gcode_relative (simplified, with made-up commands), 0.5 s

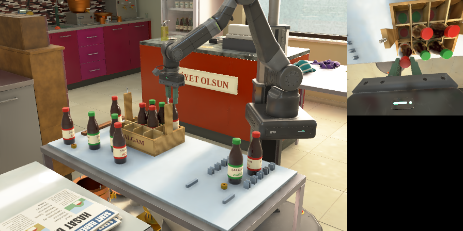R 106 -514 214, 0 0 -100, -70 -72 0, 27. Base. Camera 1703 -574 724, -94 4 -34, 5 100 -2

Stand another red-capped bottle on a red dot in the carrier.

G91 G1 X0.0 Y-0.8 Z-29.0 A0.0 B0.0 C0.0 S43.5
